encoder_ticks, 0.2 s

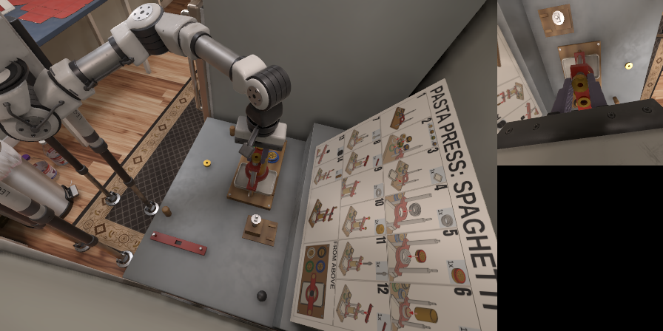R joints -54 109 88 85 71 94 -127, 788 98 257, -1 0 -100, -99 -10 1, 25. Torso joints 609. Camera 834 -251 753, -10 54 -84, 96 27 6
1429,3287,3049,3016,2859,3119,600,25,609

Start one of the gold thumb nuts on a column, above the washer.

1428,3283,3053,3021,2863,3112,598,11,609
